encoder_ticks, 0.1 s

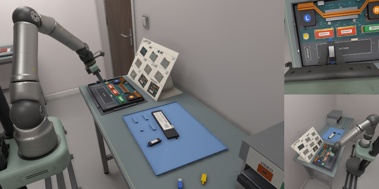R joints -75 33 -27 103 -3 35 56, 420 412 94, 34 -1 -94, -1 -100 1, 19. Torso joints 516. Base. Camera 166 -793 648, 35 80 -49, 90 -43 -5
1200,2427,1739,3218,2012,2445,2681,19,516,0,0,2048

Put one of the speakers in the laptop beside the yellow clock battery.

1175,2500,1743,3126,2045,2472,2697,11,517,0,0,2048
